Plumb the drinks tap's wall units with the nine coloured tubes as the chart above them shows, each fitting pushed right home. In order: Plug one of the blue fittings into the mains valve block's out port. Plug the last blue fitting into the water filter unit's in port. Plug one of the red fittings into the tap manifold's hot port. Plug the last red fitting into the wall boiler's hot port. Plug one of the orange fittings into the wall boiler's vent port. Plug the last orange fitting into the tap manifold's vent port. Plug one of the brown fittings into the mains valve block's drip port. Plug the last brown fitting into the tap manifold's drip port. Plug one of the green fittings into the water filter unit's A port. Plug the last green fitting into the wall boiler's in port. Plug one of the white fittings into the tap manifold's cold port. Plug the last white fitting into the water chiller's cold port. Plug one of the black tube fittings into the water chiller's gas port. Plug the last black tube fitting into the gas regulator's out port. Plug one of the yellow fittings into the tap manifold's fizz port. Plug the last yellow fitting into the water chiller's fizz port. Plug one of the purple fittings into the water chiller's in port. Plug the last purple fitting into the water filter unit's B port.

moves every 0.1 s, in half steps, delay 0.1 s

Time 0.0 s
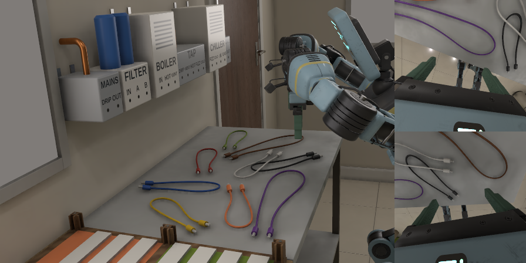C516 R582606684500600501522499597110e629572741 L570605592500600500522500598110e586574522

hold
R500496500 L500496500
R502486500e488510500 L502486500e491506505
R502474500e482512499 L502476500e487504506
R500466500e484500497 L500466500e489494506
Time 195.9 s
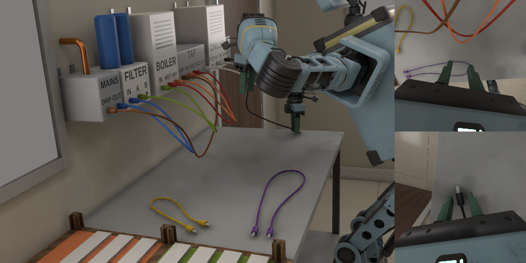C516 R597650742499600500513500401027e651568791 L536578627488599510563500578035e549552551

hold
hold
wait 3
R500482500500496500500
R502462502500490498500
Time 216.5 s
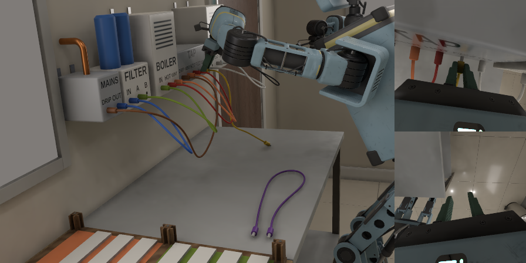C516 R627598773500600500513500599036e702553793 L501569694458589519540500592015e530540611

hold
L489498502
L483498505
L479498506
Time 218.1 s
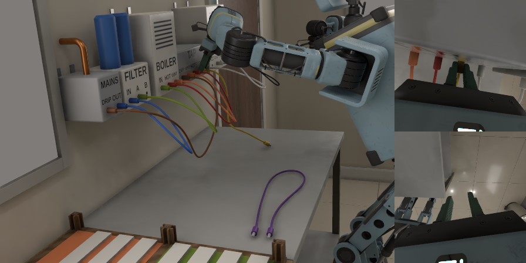C516 R627598773500600500513500599036e702553793 L499569696457588519540500592015e529540612

L500498500
L500498500
hold
hold
hold
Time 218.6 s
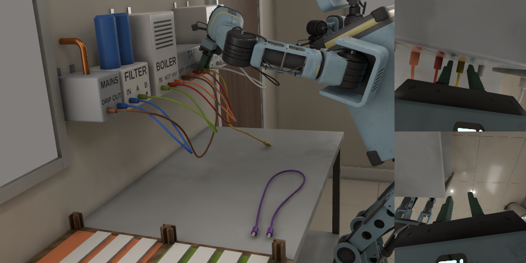C516 R627598773500600500513500599036e702553793 L499568695457588519540500592035e530540612

hold
L513490494
L530476489500502500500e504482487
L556458481498510498500e508472479
L581450478497520495500e509472473
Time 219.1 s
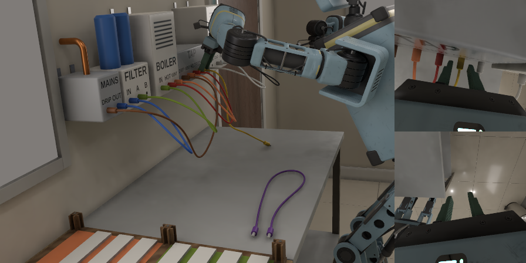C516 R627598773500600500513500599036e702553793 L502566694457588519541500591035e530538610

L602462484495532491500e506484479
L615474492494542489500e504488487
L618486497492548490500e505488497
L620492497492548490500e504490503
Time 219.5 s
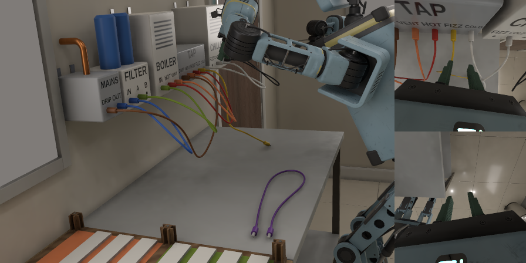C516 R627598773500600500513500599036e702553793 L526557691469591526564500577035e532533606

L620512499492548490500e500500512
R500500500 L616532500489548492500e497506518
L605556502489548492500e494518523
L595572505489548492500e491530529
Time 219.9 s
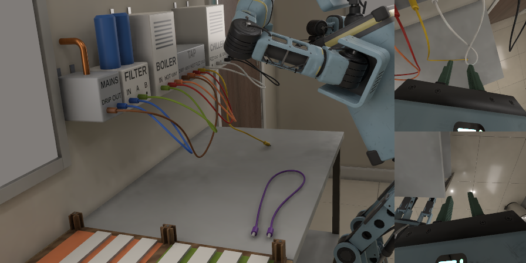C516 R627598773500600500513500599036e702553793 L549560690482594528585501553035e532533608

L584586505489548494500e490538535
L577592503489550496500e491542539
L566598504488548498500e491548541
L558602504488548498500e494552544
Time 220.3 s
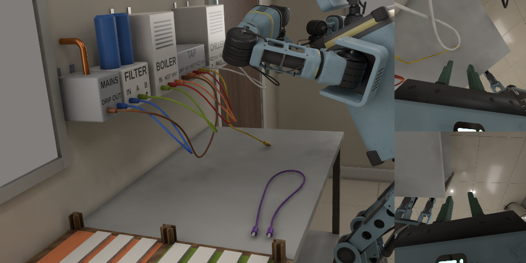C516 R627598773500600500513500599036e702553793 L568578691495597524598500519035e530541615

L554604505488548498500e496554544
L548606506488546500500
L539608509487546502500
L530610513489548502500
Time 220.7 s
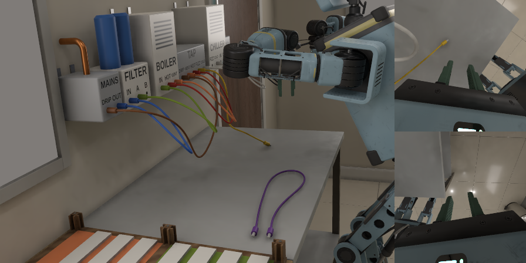C516 R627598773500600500513500599036e702553793 L581604692503599514598500479035e529556628

L511608520491548505500
L489604527491546506500e512544537
L455584537491546506500e510530526
L425562544491544506500e507522516
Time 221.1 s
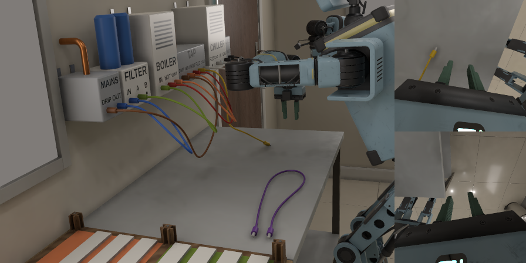C516 R627598773500600500513500599036e702553793 L582625696503600505586500449035e531565635

L418552540493534505500e505518509
L425544531497524506500
L448534519499512504500
L470522509
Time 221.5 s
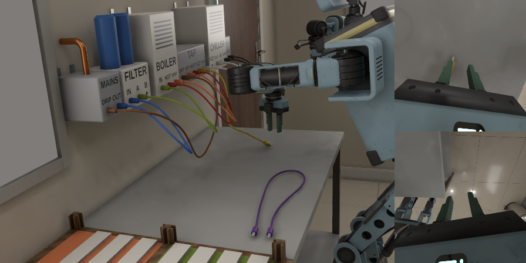C516 R627599773500600500513500599036e702553793 L565638705500600499568499427035e533571637

L487512502
hold
hold
L492518490497500506500
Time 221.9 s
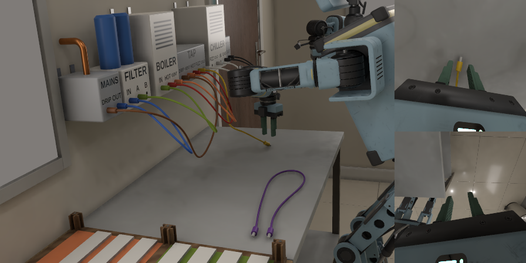C516 R627598773500600500513500599036e702553793 L562640706500600499568500427035e533572637

L483536483492500509500
L485538483
L490530490498500502500
L495520495
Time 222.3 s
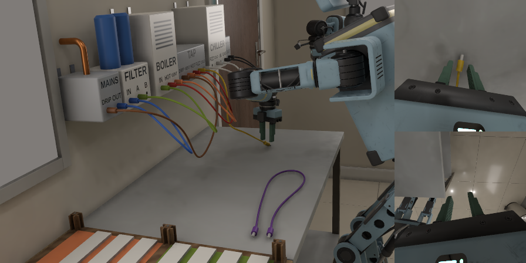C516 R627598773500600500513500599036e702553793 L560647703496600496568500427035e533575636

L498512498
hold
hold
L500500500500500500465
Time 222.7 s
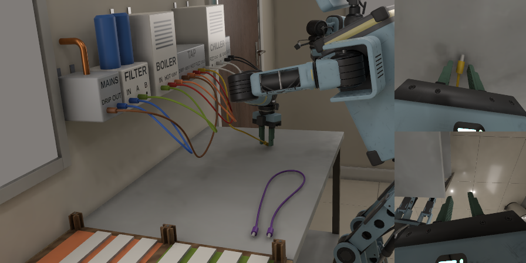C516 R627598773500600500513500599036e702553793 L559649702496600496568500427035e533576636

hold
hold
hold
hold
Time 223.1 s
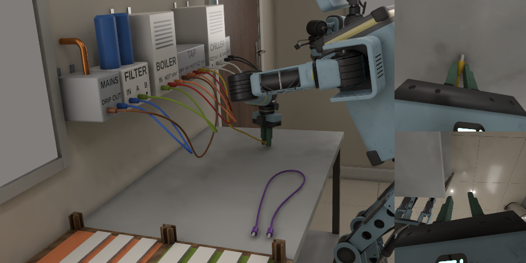C516 R627598773500600500513500599036e702553793 L559649702496600496568500427015e533576636

hold
L502482498
L509462495
L533438486e494462497
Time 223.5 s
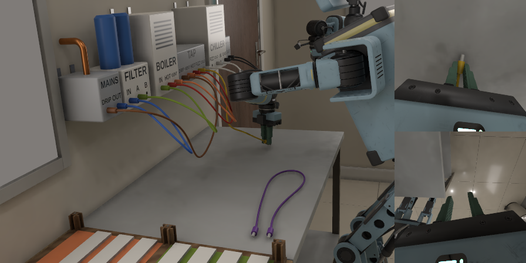C516 R627598773500600500513500599036e702553793 L560645702496600496568500427014e532574636

L559424474500496498500e494456497
L579426465505482497500e495468493
L590436463507464493500e497476495
L576428473510452492500
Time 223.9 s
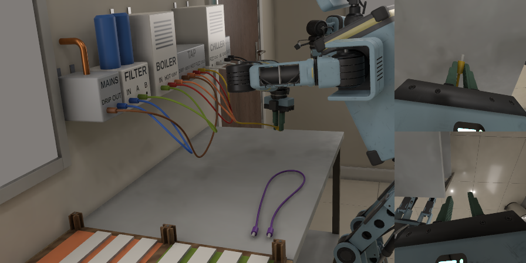C516 R627598773500600500513500599036e702553793 L573631696497600498575501434014e531567635

L555414487512446490500
L528402503514442490500
L510396514514442492500
L494394521515442495500e502442490
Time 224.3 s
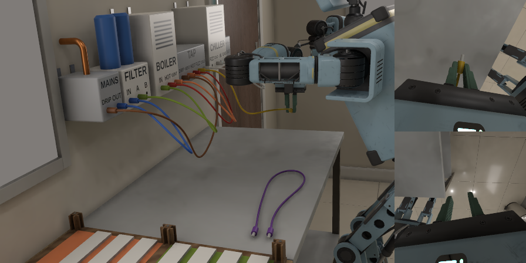C516 R627598773500600500513500599036e702553793 L583612694502600508595501470014e531560633

L483398527515442497500e504438491
L472400530516442499500e506438489
L464402532516442501500
L453406534516442503500
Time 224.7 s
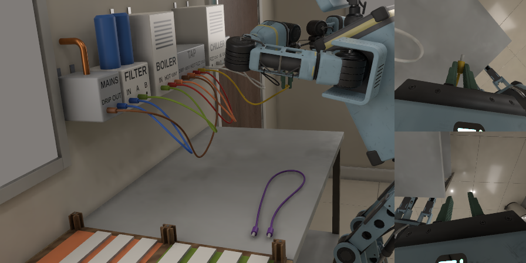C516 R627598773500600500513500599036e702553793 L578586701496598522598500520014e532544631

L441416534515444505500
L425432533515444509500
L409448533512442510500
L399468531512442510500e509474497
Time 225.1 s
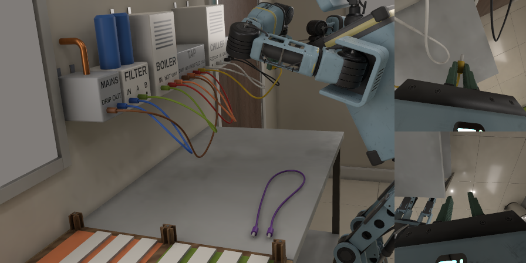C516 R627598773500600500513500599036e702553793 L564572708482595527584500555014e534536630

L392484528512442512500
L388494525510444514500
L390500525508448514500
L397504529506462511500
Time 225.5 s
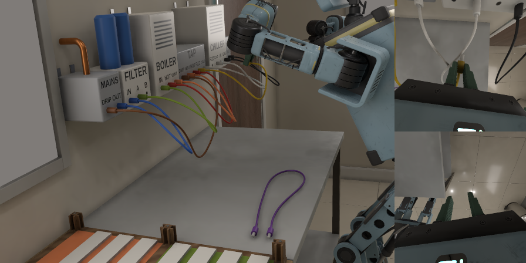C516 R627598773500600500513500599036e702553793 L538568715462590521548500588015e536533632

L409510531503478507500e504508521
L435510523501490504500e504504513
L461506515
L483504507
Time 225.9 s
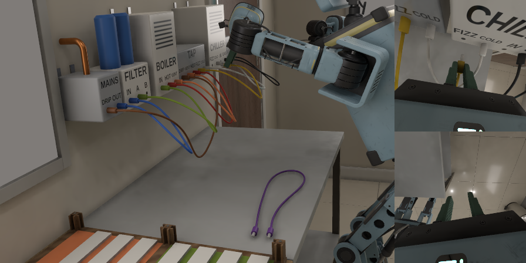C516 R627598773500600500513500599036e702553793 L523570720457588518538500592015e536534635

hold
hold
hold
L486496500500502500500
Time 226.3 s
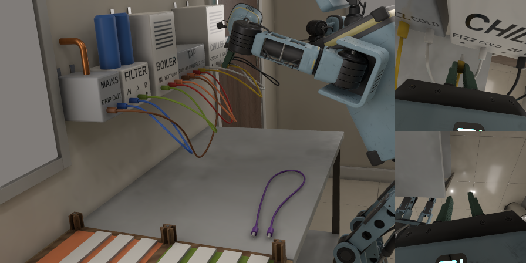C516 R627598773500600500513500599036e702553793 L522570720456588518539500592015e536535635

L472494499
L471496501500502498500
L477500506
L483500507
